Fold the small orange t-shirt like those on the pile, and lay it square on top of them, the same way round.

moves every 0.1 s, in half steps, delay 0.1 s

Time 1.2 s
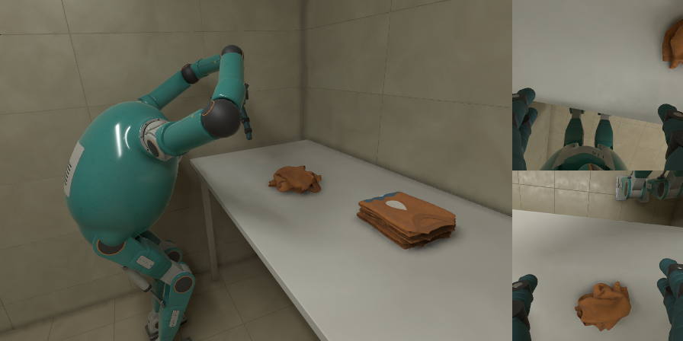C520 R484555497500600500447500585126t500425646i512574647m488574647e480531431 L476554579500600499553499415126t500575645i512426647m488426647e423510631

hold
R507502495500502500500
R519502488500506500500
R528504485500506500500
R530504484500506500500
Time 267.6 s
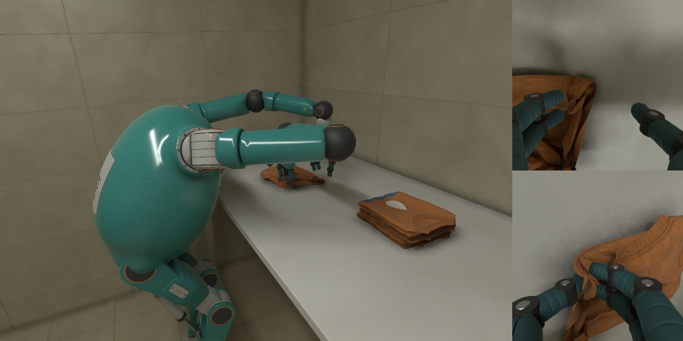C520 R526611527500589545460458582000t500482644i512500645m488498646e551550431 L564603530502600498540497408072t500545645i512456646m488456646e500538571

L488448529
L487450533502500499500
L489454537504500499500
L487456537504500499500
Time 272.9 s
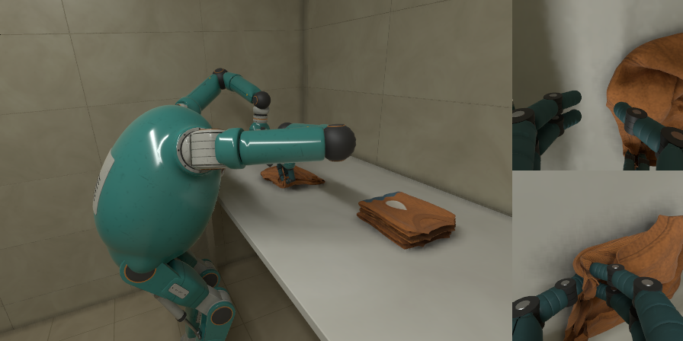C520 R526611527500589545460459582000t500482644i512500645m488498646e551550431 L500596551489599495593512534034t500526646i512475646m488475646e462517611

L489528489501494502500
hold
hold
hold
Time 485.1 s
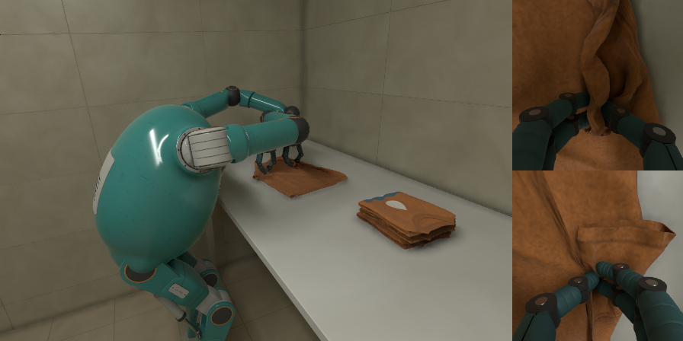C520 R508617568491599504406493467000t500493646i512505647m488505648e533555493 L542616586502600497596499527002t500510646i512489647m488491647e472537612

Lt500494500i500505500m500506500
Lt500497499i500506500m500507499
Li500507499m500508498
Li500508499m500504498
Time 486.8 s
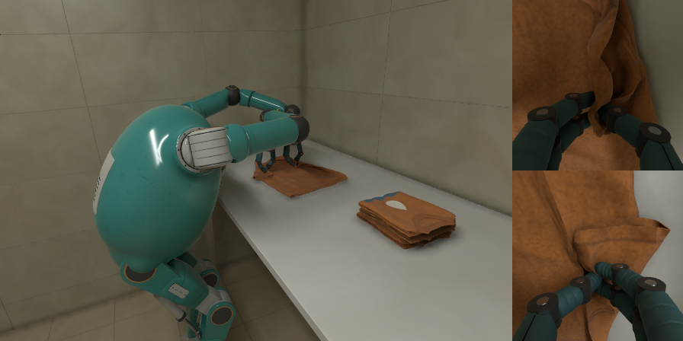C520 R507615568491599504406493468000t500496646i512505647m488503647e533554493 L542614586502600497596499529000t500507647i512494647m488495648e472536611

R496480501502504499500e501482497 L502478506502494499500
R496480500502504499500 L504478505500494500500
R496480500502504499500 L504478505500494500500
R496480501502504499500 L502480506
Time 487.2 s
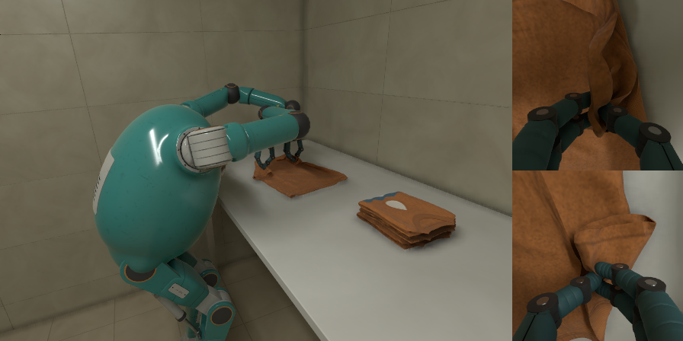C520 R506610568492599506405494470000t500496646i512505647m488503647e533551493 L543609587502600498594499533000t500507647i512494647m488495648e472534611

R496482501 L504480505502496499500
R496484500502502499500 L503482503502496499500
R497486499502504499500 L503486501500496500500
R500492500 L501492502
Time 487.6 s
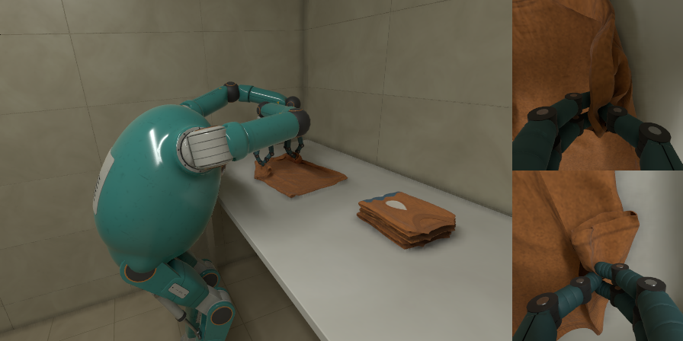C520 R506606568492599508404495472000t500496646i512505647m488503647e533549492 L543605588503600499593498536000t500507646i512494647m488495648e472532611

hold
hold
R498500501
hold
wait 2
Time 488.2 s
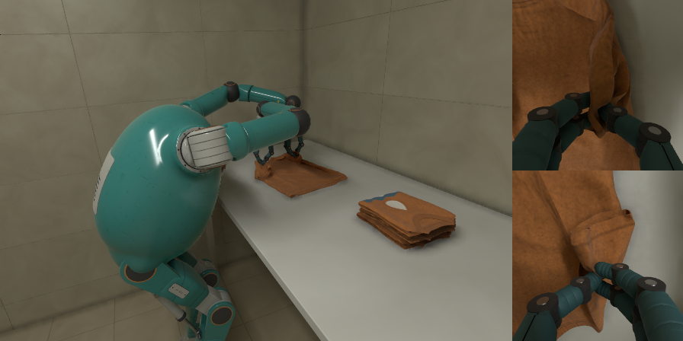C520 R505606568493599508404495473000t500496646i512505647m488503647e533548492 L543604589503600499593498537000t500507646i512494647m488495648e471532611

R496496501500502500500 L504494505502496499500
R493492503502506499500 L508490510502494499500
R489490504502506499500 L510488513502492499500
R488490503502508499500 L510488513501490497500
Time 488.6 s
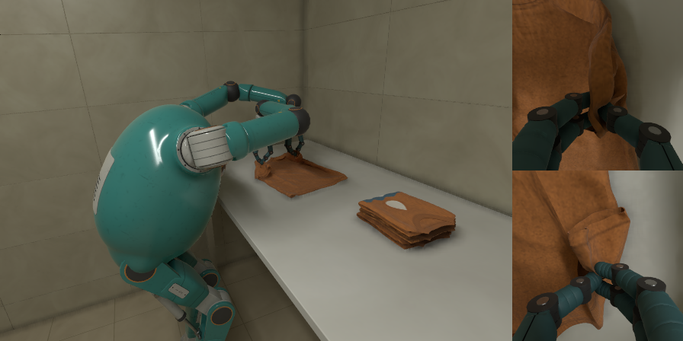C520 R504605568493599509403496476000t500496646i512505647m488503647e533547493 L544603590503600499592498539000t500507646i512494647m488495648e472532611

R486490503502508499500 L510486515501490497500
R484490504504510499500 L511486517503490497500
R483492505504510499500 L514488518503488497500
R483492505502510499500 L514490518503486497500
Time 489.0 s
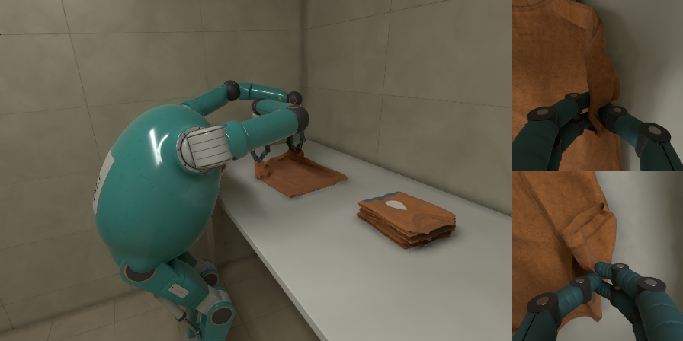C520 R501603569495599512402497482000t500496645i512505647m488503647e532546493 L547600593505600501588495547000t500507646i512494647m488495648e472531610

R481494505503510501500 L514492518501486497500
R481494505504512500500 L514494520501486497500
R481496505504512499500 L514498520502486495500
R479498506504512499500 L514500520502486495500
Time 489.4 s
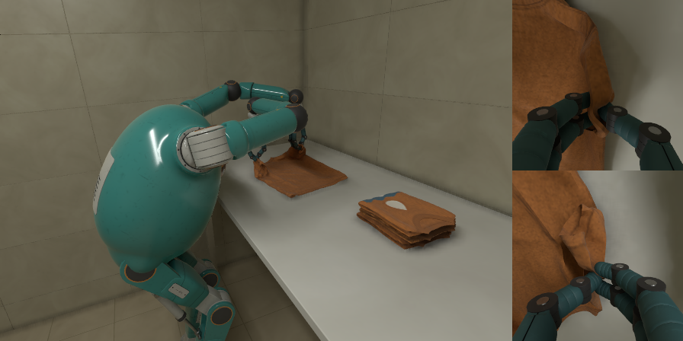C520 R497601571496599514401497490000t500496645i512505647m488503647e531545494 L550599598507600503583493556000t500507646i512494647m488495648e473531609

R476502505504512499500 L512502521500486496500
R478504504503512501500e492492507 L514504520500486496500e506498493
R478506504503514501500 L514508520500484496500
R478508504503514501500 L514508518500486496500
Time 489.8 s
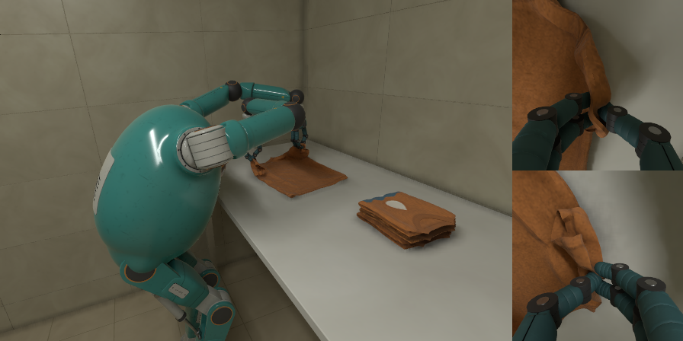C520 R492602572497599517400498499000t500496645i512505647m488503647e530544496 L553599602510599504576490564000t500507646i512494647m488495648e474531609

R477510507503512501500 L514512520500486496500
R477514507503512501500 L514514520500486496500
R478514504503512501500 L512516519500486496500
R478514504503512501500 L513514516500486496500
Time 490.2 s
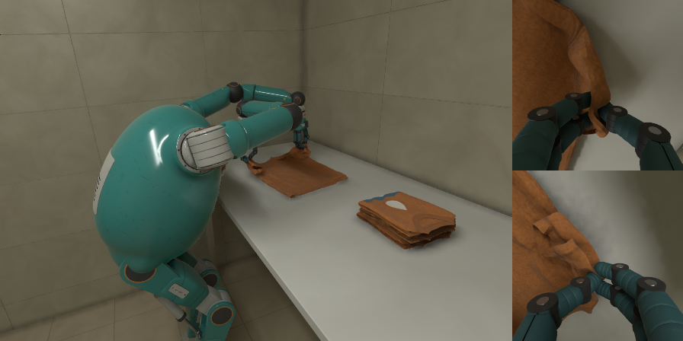C520 R487604573499598519400497509000t500496645i512505647m488503647e528544498 L556602607512599506568487572000t500507646i512494647m488495648e475533608

R479516506503510501500 L513516516500486496500
R481518505503510501500 L513518516500486496500
R483518505503510501500 L511520517500488496500
R483520505503508501500 L513520516500490496500
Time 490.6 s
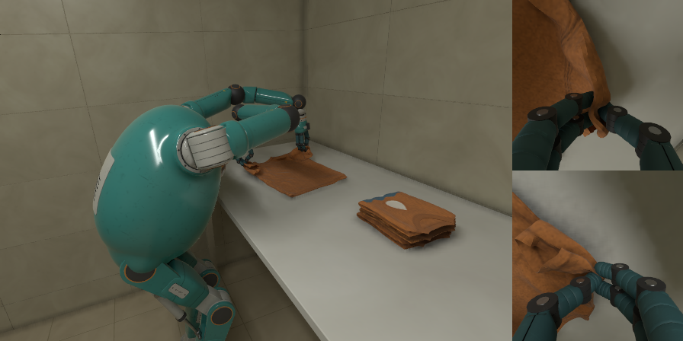C520 R483608574499598521402496517000t500496645i512505647m488503647e526546500 L559606610515599507559486579000t500507646i512494647m488495648e477535608

R484522504502508499500 L512522515499490496500
R487522505502508499500 L510526513499490496500
R489520504502506499500 L510524513500492496500
R490516502502506499500 L509520512501492497500
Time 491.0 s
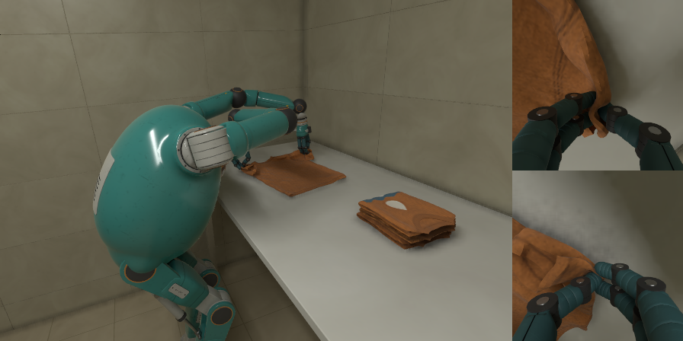C520 R480612575501597522403496522000t500496645i512505647m488503647e524548502 L562611613517598508553485583000t500507646i512494647m488495648e478539607

R494510500
R498504501
L500500500
hold
hold
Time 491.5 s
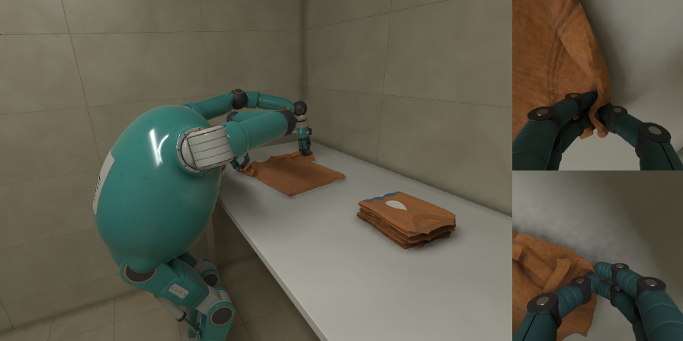C520 R478614575501597523403496524000t500496645i512505647m488503647e523550503 L563613614517598508551484585000t500507646i512494647m488495647e479541607

Rt500524485m500480489
Rt500514491i500488493m500489493
Rt500495498i500506498m500507498
Rt500481500i500518499m500517499
Rt500478501i500520500m500520500
Rt500482501i500516501m500516501
Rt500493501i500507501
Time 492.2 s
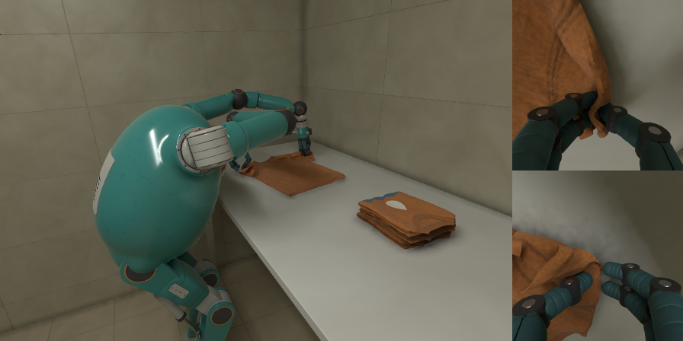C520 R478614575501597523403496524018t500482645i512517646m488516646e523550503 L563613614517598508551484585000t500507646i512494647m488495647e479541607

Rt500499500
hold
Ri500499500
hold
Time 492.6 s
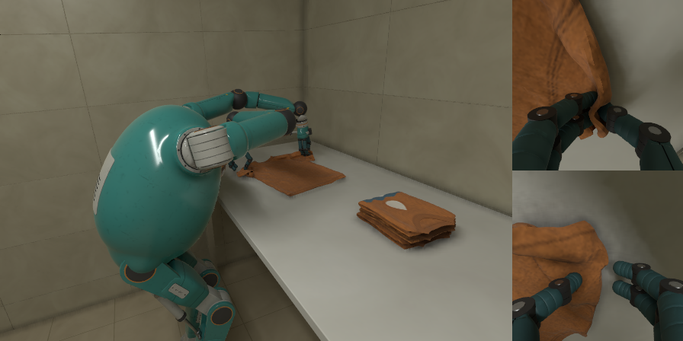C520 R478614575501597523403496524032t500475645i512525647m488524646e523550503 L563613614517598508551484585000t500507646i512494647m488495647e479541607

hold
hold
R499502496
R497502493498498501500
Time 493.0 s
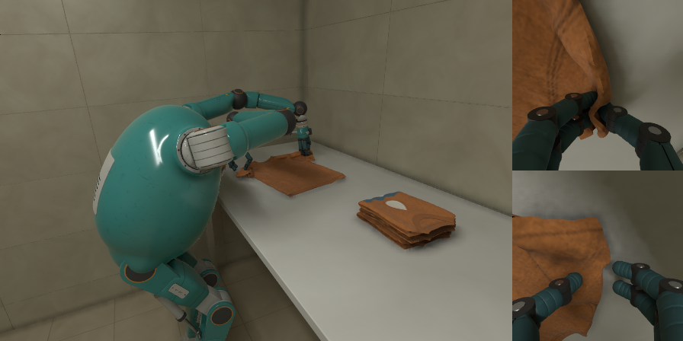C520 R479614575501597523403496524032t500475645i512524647m488524646e523550503 L563613614517598508551484585000t500507646i512494647m488495647e479541607

R496504491496498501500
R497504488497498503500
R497504488497498503500
R496504489496498501500
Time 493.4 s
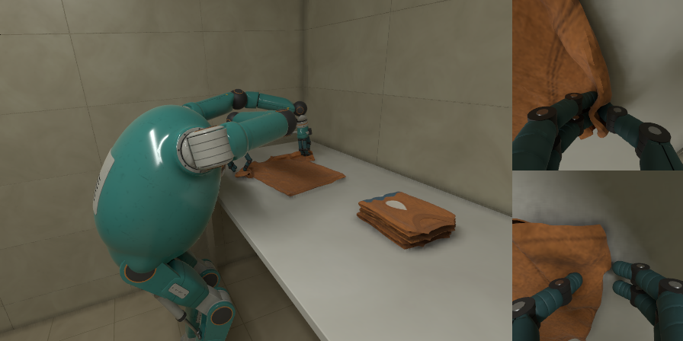C520 R478615573500598521403495523032t500475645i512524647m488524646e524550503 L563613614517598508551484585000t500507646i512494647m488495647e479541607

R495504487496498501500
R494504485496496501500
R494502485496496501500
R493500483
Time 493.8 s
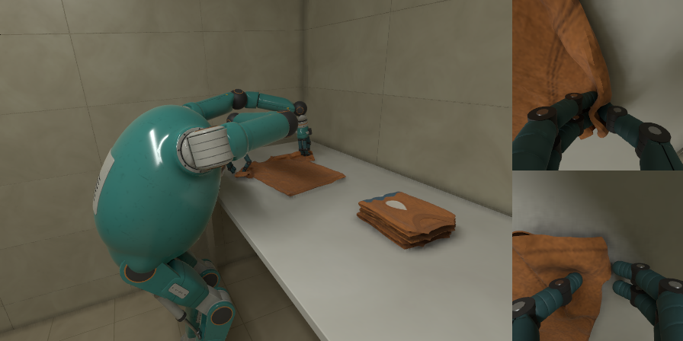C520 R477616571498598519403494521032t500475645i512524647m488524646e525551502 L563613614517598508551484585000t500507646i512494647m488495647e479541607

R493500483496498501500
R492500484496496501500
R491500482497496503500
R491500482499496503500
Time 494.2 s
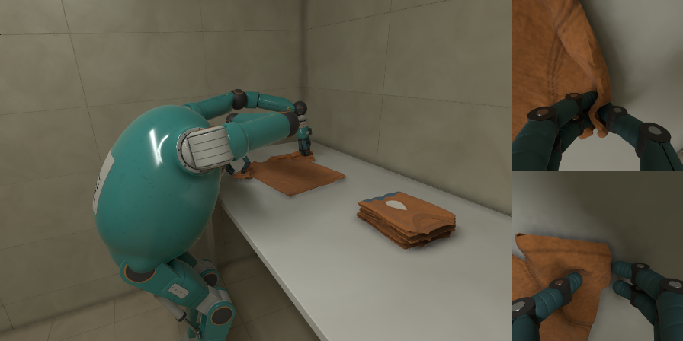C520 R475616567497599516402494519032t500475645i512524647m488524646e525551501 L563613614517598508551484585000t500507646i512494647m488495647e479541607

R491500482498496501500e503492497
R491500482496496501500
R491500482496496501500
R491500482496496501500
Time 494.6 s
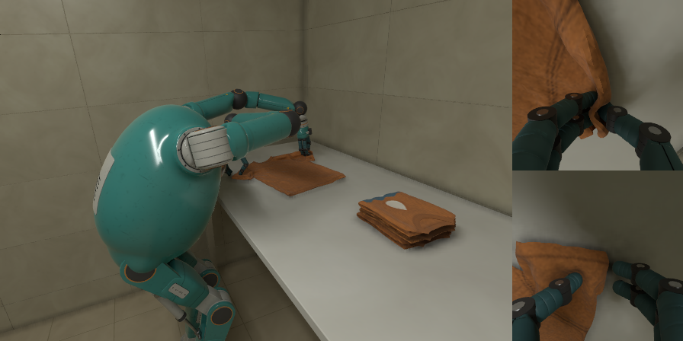C520 R473616563495599515402493517032t500475645i512524647m488524646e527550500 L563613614517598508551484585000t500507646i512494647m488495647e479540607

R491498482496496501500
R490496480496494501500
R488494481496494501500
R488490481496496501500
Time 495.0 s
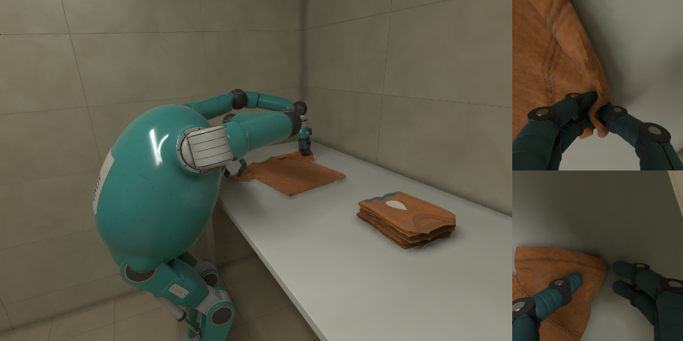C520 R471615559494599512401492513032t500475645i512524647m488524646e527550499 L563613614517598508551484585000t500507646i512494647m488495647e479541607

R490486480496496501500
R493484481496494501500
R496486484497494503500
R499486487499494503500
